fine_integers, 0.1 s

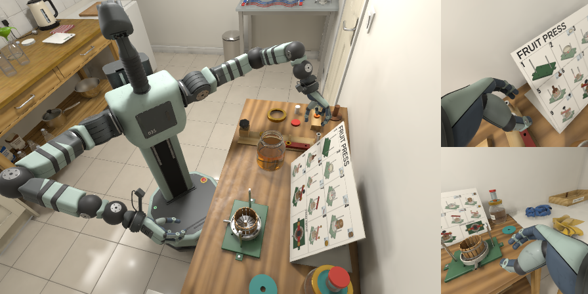R 520 -117 151, 5 82 -56, 100 -7 -1, 30, tips 12 18 104, 20 61 106, 5 61 105, -8 34 55. L 467 512 210, 19 -40 -90, -77 -63 11, 48, tips 13 -9 104, 20 -70 105, 6 -69 105, -8 -34 55. Base. Camera 920 -127 894, -61 29 -74, 53 84 -10
51993,-11710,15129,-17013,-15816,-8898,2985,1209,1811,10450,2039,6058,10557,489,6055,10533,-827,3359,5521,46655,51210,20962,25471,-11726,5069,4833,1256,-866,10408,1971,-6980,10502,551,-6937,10508,-847,-3389,5544,0,0,0

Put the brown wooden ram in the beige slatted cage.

52002,-11732,15117,-17007,-15807,-8901,3009,1220,1786,10452,2037,6069,10559,485,6038,10529,-872,3337,5519,44929,56218,20929,26525,-10552,4751,4863,1260,-858,10408,1973,-6960,10502,574,-6984,10509,-845,-3319,5513,-1,-13,1
